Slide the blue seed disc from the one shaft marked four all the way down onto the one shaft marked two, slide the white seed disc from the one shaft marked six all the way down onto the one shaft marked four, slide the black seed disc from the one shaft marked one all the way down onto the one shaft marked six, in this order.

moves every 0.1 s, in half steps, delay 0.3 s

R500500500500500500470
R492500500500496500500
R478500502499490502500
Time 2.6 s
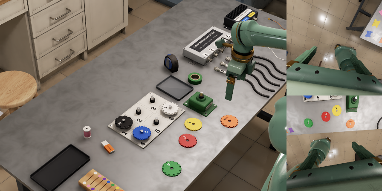C541 R584757550501600500550500586110e654719550 L483785396501600500550500586110e504743329

R450504508497480505500e463496510
R421508514498468507500e435490514
R389512519497456511500
R365512522496448516500
R355514523499444517500
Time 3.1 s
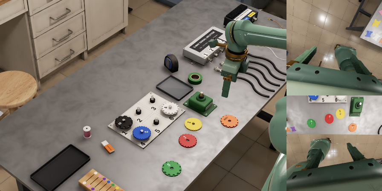C541 R577758551499600498541502591080e650718551 L483785396501600500550500586110e504743329

R351514524499442519500
R351514526501442518500
R351512526502442520500 L502498499
R361512523504446520500
R379510520506454519500
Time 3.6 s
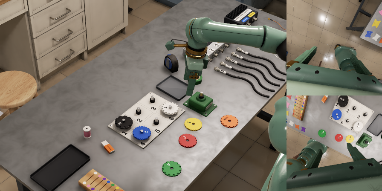C541 R542762557489599492494508600080e622715553 L483785396501600500550500586110e504743329

R408508514504464515500
R440506509503476512500
R468502505504488507500
hold
hold
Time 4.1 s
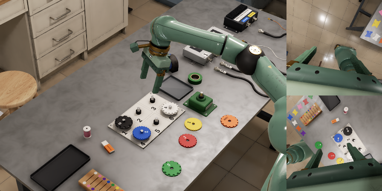C541 R511765562481597486453503588080e590721544 L483785396501600500550500586110e504743329

R501498502
hold
R500500500
R500506500e501510504 L500506500e500504500
R500518500e500528508 L500518500e498512499
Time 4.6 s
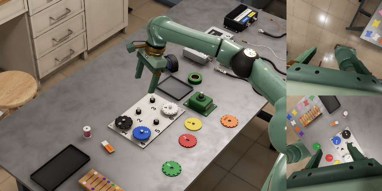C541 R509765563479597487451501587080e586722541 L483785396501600500550500586110e504743329

R500532500e502544514 L500530500e496524499
R500542500e503554518 L500538500e495532497
R501548502e503560518 L500546500e495536497
R500542500498500501500e501552516 L499542498499500498500e493534498
R500540500e501550516 L500540500e494536500
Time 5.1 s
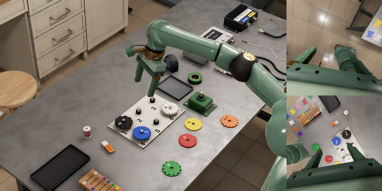C541 R508770563479597487451501587080e586728543 L483789397501600500550500586110e504745329

R500536500499500498500e501546516 L500536500e494534500
R502538499e501550516 L502538499e493538498
R502542499e503552518 L501540498e493542498
R500544500e504554520 L500544500e493542498
R500544500e501554518 L500544500e491542498
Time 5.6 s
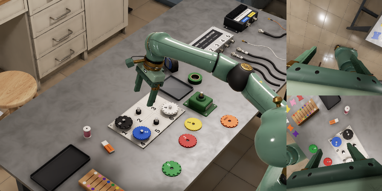C541 R508781563479597487451501587080e587741547 L483801397502600500550499586110e502755329

R500544500e502556520 L500544500e491544498
R500544500e501554518 L502544499e491546498
R502544499e501554518 L502544499e493546498
R501542498e503552518 L502544499e493544498
R501542498e501552518 L500542500e494542500
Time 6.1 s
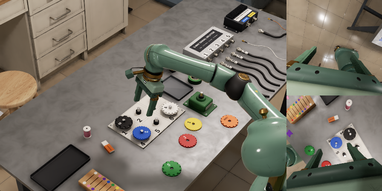C541 R508793563479597487451501587080e587756552 L483812397502600500550499586110e500766328

R502542499e501550518 L500542500e494542500
R500540500e501548516 L499540498e493542498
R502542499e501550518 L501542498e493544498
R502542499e501552518 L502544499e493546498
R502542499e501552518 L502542499e493544498
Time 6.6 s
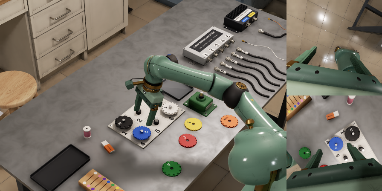C541 R508805563480597487451501587080e588769557 L483824397502600500550499586110e499777328

R501536498e501550518 L502538499e495544497
R503530497e501546518 L502532499e495542497
R504520499501500502500e502534514 L501524498501500502500e497534497
R502508499e502518508 L502512499e499520498
hold
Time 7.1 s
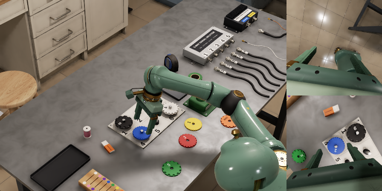C541 R508816563479597487451501587080e588783562 L483835396502600500550499586110e497789327

hold
hold
R502502499
L502500499
R501502502
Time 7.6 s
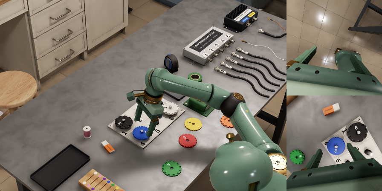C541 R509817563478597487451500587080e589787564 L483837396501600500551500586110e496793327

R498510507
R498520509
R499530504
R501534502
R502532499
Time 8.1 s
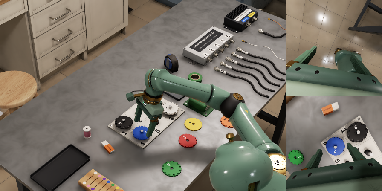C541 R508819564479597487451501587080e588788564 L483837396501600500551500586110e496793327

R502524499
R502516499
R500508500500500500479
hold
hold
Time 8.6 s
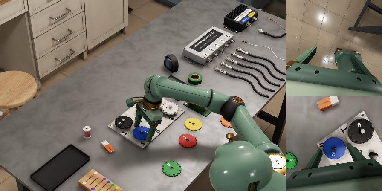C541 R508826564479597487451501587080e589792564 L483837396501600500551500586110e496793327

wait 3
R502498499
R502494499
R500488500
R500482500
R502478499
R502476499
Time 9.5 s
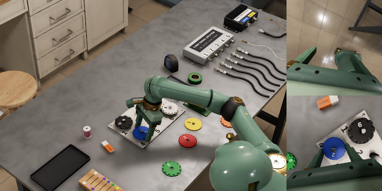C541 R508827564479597487451501587069e590792564 L483837396501600500551500586110e496793327

R500474500502504499500
R499474504500512500500
R498478513500530500500
R497484526500552500500
R495490539500574500500
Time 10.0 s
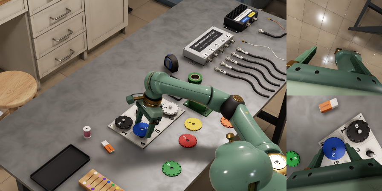C541 R508821564479597488452500588069e589789564 L483837396501600500551500586110e496793327

R493496556502592499500
R492498565502602499500
R491498569502604499500
R493498569502604501500
R496498566502606501500
